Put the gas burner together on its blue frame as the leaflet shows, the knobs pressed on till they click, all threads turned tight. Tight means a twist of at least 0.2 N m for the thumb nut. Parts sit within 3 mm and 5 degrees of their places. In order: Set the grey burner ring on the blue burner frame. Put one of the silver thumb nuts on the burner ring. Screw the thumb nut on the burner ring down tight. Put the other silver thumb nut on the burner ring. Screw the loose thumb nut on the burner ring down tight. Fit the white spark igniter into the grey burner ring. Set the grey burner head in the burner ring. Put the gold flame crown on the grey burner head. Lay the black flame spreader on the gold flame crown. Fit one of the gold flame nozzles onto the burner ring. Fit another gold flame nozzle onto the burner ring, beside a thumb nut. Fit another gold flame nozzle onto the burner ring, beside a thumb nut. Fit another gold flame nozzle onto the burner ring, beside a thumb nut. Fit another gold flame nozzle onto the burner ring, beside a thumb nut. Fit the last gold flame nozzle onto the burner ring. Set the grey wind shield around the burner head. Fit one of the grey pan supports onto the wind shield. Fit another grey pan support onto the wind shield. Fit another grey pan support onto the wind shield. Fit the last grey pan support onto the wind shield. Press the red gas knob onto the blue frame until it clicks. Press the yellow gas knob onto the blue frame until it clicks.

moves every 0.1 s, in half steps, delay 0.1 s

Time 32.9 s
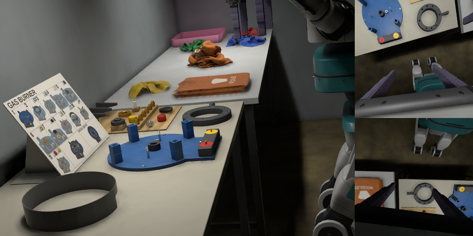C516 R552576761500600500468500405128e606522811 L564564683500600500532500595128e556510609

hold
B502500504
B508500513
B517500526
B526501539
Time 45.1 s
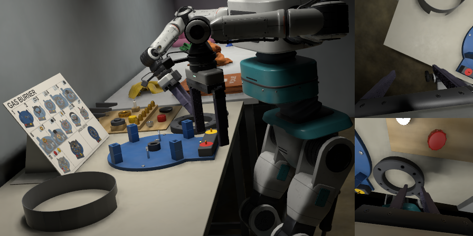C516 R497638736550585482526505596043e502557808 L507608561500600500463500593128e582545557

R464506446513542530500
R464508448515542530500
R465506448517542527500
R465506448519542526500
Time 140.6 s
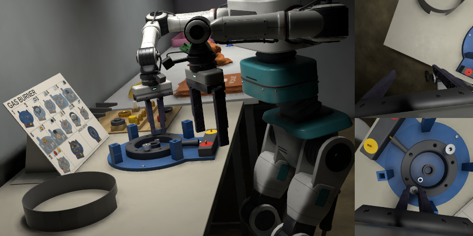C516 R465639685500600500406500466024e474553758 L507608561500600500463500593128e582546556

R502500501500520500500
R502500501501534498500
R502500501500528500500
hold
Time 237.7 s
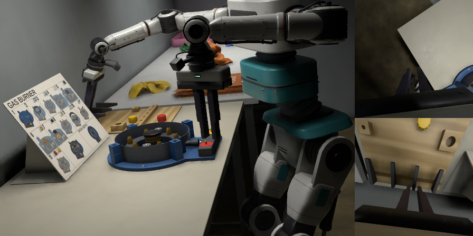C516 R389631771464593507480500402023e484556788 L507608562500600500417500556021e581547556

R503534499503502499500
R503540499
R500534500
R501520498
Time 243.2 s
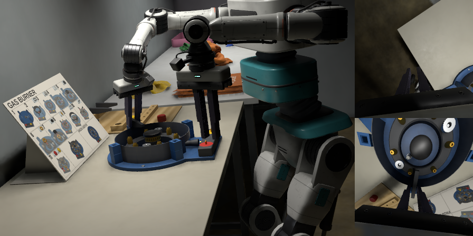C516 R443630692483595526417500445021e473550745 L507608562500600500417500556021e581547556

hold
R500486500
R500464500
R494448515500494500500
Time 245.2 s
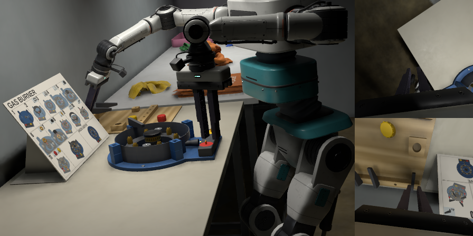C516 R392629749453588511477500403021e483551784 L507608562500600500417500556021e581547556

hold
R498502499
hold
R500500500
R500508500499498502500
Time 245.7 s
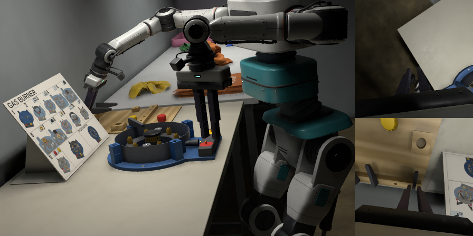C516 R390631750453587511479501402021e482553784 L507608562500600500417500556021e581547556

R503524499
R503538499
R501538498
R501528498
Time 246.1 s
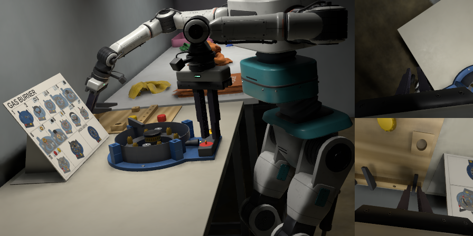C516 R390635750452587510480500402021e482555784 L507608562500600500417500556021e581547556

hold
hold
hold
R499500502499500502479
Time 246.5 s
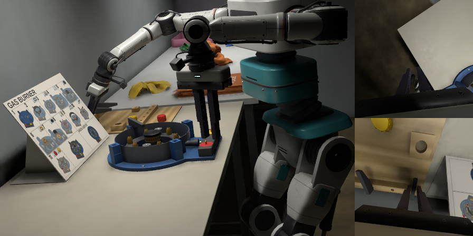C516 R390639750452587510480500402021e482556783 L507608562500600500417500556021e581547556

hold
R502500501
hold
hold
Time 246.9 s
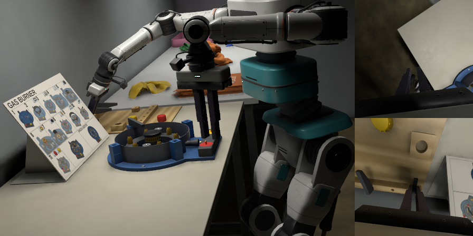C516 R390639750451587510480500402011e482556784 L507608562500600500417500556021e581547556

hold
R500484500
R500458500
R501426498
R502400496
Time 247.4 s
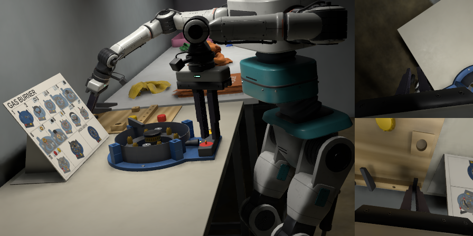C516 R390633750451587510480500402011e482555784 L507608562500600500417500556021e581547556

R505386493500498500500
R509384489
R516390478500496500500e508454501
R526398463501492498500e511454500
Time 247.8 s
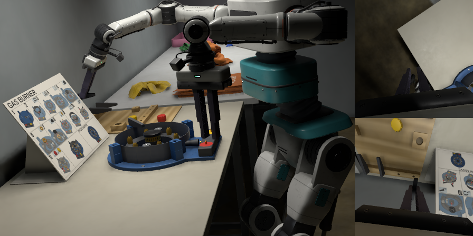C516 R392609748451587509481499402011e485547787 L507608562500600500417500556021e581547556

R542422446501490498500e509464499
R557460427501486498500
R565494414500482500500
R567514409498480499500
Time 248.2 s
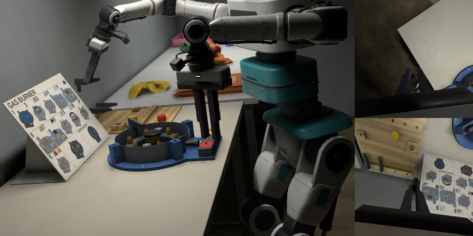C516 R402596735451587505490500400011e486539787 L507608562500600500417500556021e581547556

R565522408499480497500
R562524405499480497500
R558526401499480497500e483492464
R556526400499478497500
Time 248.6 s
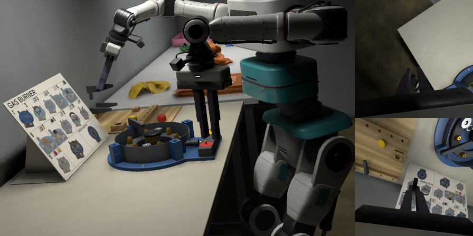C516 R416601715452588497505500400011e485539784 L507608562500600500417500556021e581547556

R552526398501478498500
R546528396501476498500
R541528394499476497500
R536528394499476497500
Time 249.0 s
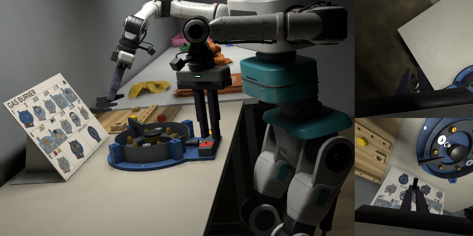C516 R427607693455589490522500403011e480538773 L507608562500600500417500556021e581547556

R533528392501474498500
R527528390501474498500e484508421
R523530390499474497500e487512418
R516530392498474499500
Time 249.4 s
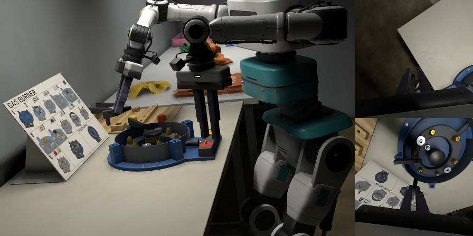C516 R434614669459590482540500408011e475540756 L507608562500600500417500556021e581547556

R509526406500476500500
R506520429500482500500
R504510456498488499500
R501504483
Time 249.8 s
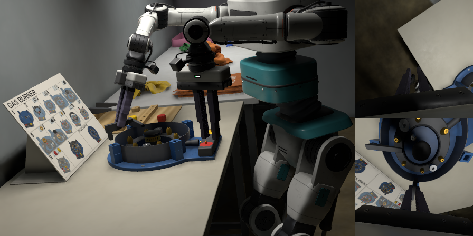C516 R437619650464590477554500416011e474545740 L507608561500600500417500556021e581547556

hold
R499498502499500502500
hold
hold
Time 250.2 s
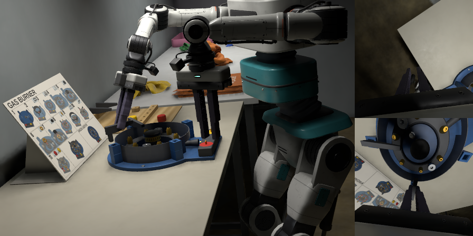C516 R437619649464590475555500417011e474546739 L507608562500600500417500556021e581547556

R507508505
R511516509
R510520507
R504520502
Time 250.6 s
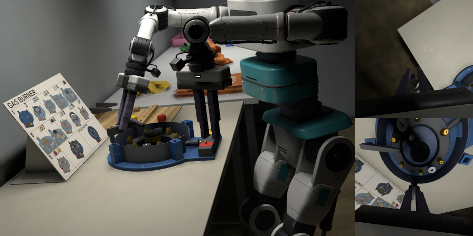C516 R438622651463590475555500417011e474546740 L507608562500600500417500556021e581547556

R500524500
R500526500
R500524500
R502522501
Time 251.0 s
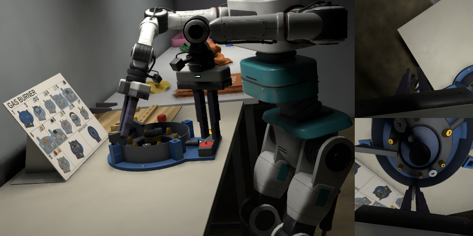C516 R438627651464590475555500417011e474549740 L507608562500600500417500556021e581547556

R500512500
R500502500
hold
hold
R500502500503500499510
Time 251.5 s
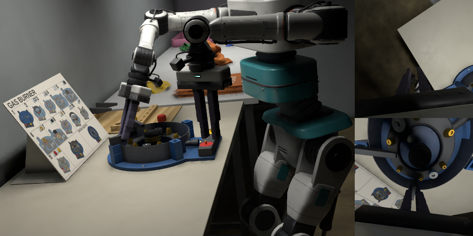C516 R439629651463590475555500417011e474550739 L507608562500600500417500556021e581547556

hold
hold
hold
R500486500
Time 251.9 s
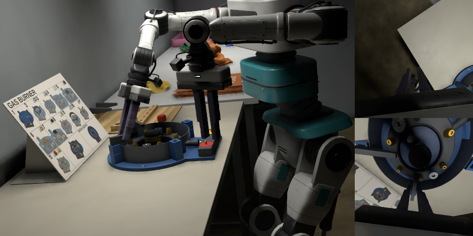C516 R439630651464590476555500417021e474550739 L507608562500600500417500556021e581547556

R500460500
R495442517500504500500
R486438548500508500500
R476450577501512498500
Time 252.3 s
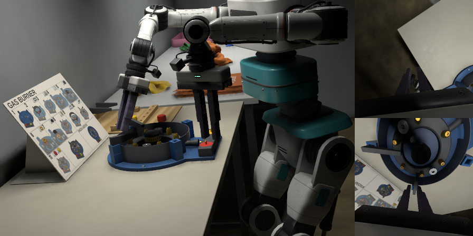C516 R438621653463590477554501416021e474546741 L507608561500600500417500556021e581547556

R468472595499514497500
R467494603501516498500
R465504607501518498500e512494575
R466510605501518498500
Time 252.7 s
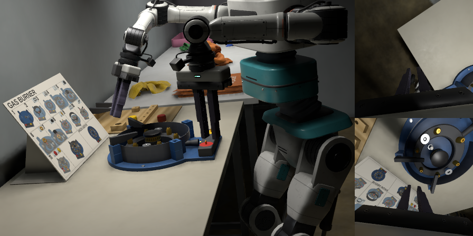C516 R431616674462590481544500410021e475543757 L507608562500600500417500556021e581547556

R468512606501518498500
R468514606501516498500
R466516605501516498500
R465516607501518498500
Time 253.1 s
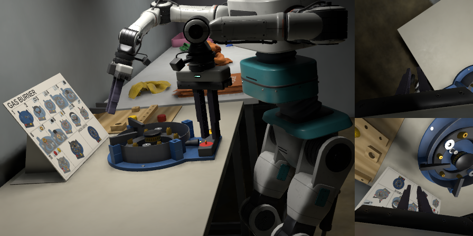C516 R423618697461591486532499405021e479544773 L507608562500600500417500556021e581547556

R465514607503518499500
R466514605503518499500
R466514605501518498500e526506546
R468514606501518498500e526504541
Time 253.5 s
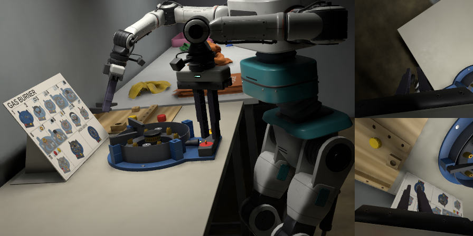C516 R416621720460591492519499402021e484547785 L507608562500600500417500556021e581547556

R468514606501516498500
R467514603501516498500
R467514603501518498500
R468514606501518498500
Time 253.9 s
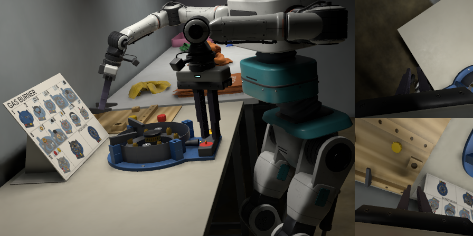C516 R408625743461592497507499400021e489549794 L507608562500600500417500556021e581547556

R468514606501516498500
R466514605500516500500
R466514605500518500500
R469514604501518498500e500504500
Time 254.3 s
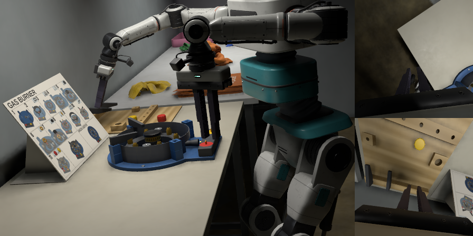C516 R400628769462593502492499400021e493553799 L507608562500600500417500556021e581547556

R470514602501516498500e495506496
R471510588500514500500e492508492
R479508569500512500500
R486504542502508501500
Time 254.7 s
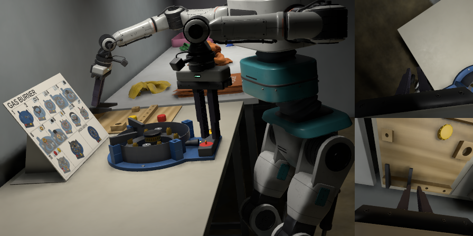C516 R394630786464593505483498402021e492554798 L507608562500600500417500556021e581547556

R495502517
hold
hold
R500516500503500499500
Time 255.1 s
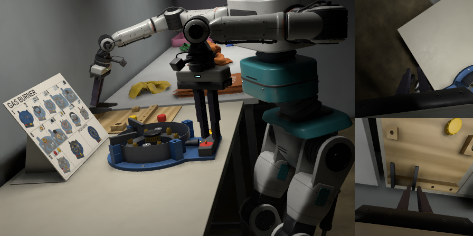C516 R393631790464593506480499402021e491555797 L507608562500600500417500556021e581547556

R500532500504500500500
R500540500
R500534500502502501479
R500520500
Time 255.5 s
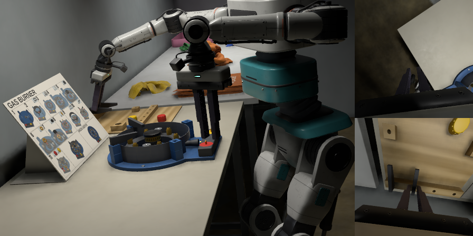C516 R393637790464593509480501402021e490556796 L507608562500600500417500556021e581547556

R501506498500500500500
hold
hold
hold
R500496500
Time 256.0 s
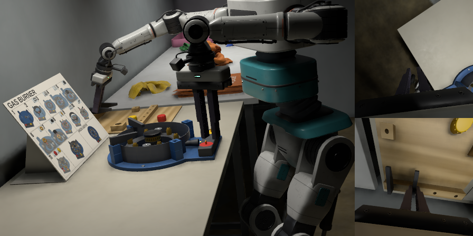C516 R393639790464593509480501402011e490557795 L507608562500600500417500556021e581547556

R500474500
R501444498
R506414492500506500500
R512402483500514500500
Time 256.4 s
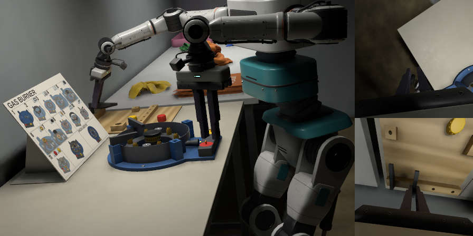C516 R394631790464593509479501402011e490555796 L507608562500600500417500556021e581547556

R525418456500534500500
R540448432498554499500e493464486
R551476415498566499500
R556494409499572497500
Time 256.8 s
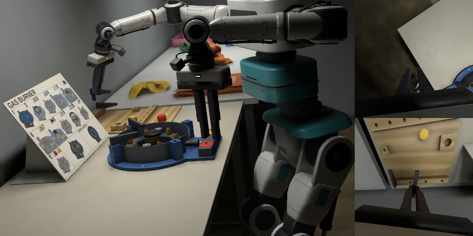C516 R400616779468593519451501413011e491548796 L507608562500600500417500556021e581547556

R557502407499574497500
R558504405498574499500
R558504405498572499500
R560504406498572499500
